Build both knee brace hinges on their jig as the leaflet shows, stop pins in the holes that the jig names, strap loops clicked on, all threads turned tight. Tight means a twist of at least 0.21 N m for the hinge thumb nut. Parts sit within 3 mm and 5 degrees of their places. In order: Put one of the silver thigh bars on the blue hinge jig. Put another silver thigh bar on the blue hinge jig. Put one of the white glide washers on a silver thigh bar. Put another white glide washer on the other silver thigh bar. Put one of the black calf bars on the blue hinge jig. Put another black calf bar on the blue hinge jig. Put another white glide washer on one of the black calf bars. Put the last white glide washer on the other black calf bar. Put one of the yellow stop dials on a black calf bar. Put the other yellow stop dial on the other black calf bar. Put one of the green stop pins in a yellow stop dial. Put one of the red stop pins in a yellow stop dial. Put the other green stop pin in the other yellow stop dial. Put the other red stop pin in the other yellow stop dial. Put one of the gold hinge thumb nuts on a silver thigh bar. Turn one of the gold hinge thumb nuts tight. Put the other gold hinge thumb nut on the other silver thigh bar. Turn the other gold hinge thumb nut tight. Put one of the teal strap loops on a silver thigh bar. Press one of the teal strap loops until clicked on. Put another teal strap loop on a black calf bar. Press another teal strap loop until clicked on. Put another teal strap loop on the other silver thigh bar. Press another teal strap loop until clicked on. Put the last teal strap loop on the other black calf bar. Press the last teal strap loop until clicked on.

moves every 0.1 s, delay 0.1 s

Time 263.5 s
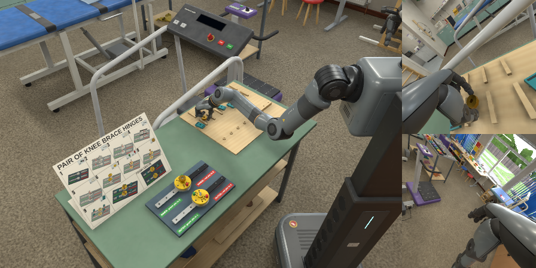C544 R706666575500600500534500594096t517487622i529606623m506607625r482607621e780633519 L506777570499600501591501458019t517479623i526431625m506456575r487460567e582723487

L499500499t500496500i500506500
Li500504499m500500499
Lt501490498i499510497m500500497r500500497
Lt502483496i499515494
Lt502481495i499516494m500500497r500500497
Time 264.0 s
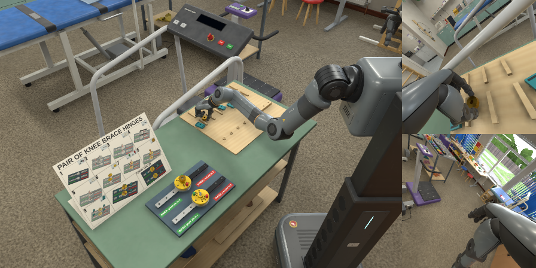C544 R706666575500600500534500594096t517487622i529606623m506607625r482607621e780633519 L506777570499600501591501458014t516476624i525436625m506456574r487460566e582723487

Lt503480495i499518494m500500497r500500497
Lm500500497r500500497
Lm500500497r500500497
Lm500500497r500500497
hold
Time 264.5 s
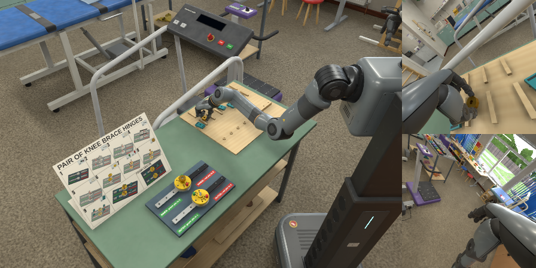C544 R706666575500600500534500594096t517487622i529606623m506607625r482607621e780633519 L506777570499600501591501458012t515475623i525437625m506456569r487460561e582723487

L500498499t505481495m500500497r500499497
L500489499500499500500
L500477498m500500497
L500465490500497500500m500499498r500499499
L500460480500494500500
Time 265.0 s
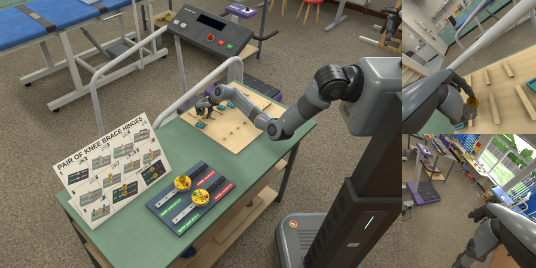C544 R706667575500600500534500594096t517487622i529606623m506607625r482607621e780633519 L505772570499600501591501459012t515475623i525437625m506456565r487459557e582723486

L500465465501488500500
L499475449500482500500
L498486440500477500500
L498495438500474500500
L499499437500472499500
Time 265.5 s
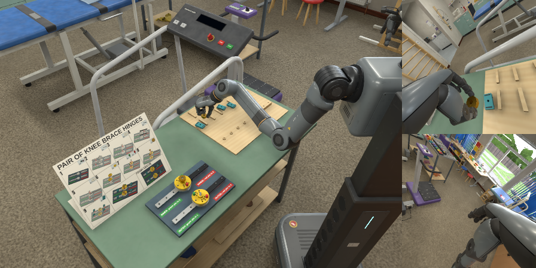C544 R706666575500600500534500594096t517487622i529606623m506607625r482607621e780633519 L505756548498600502599502485012t515475623i525437625m506455564r487458557e587726475

L499500436500469499500e511502478
R501500500 L499500436499468500500e505499477
L498500436499467500500e510502489
L498500436500466500500
L499500437500466499500t506481495i498518493r500499500
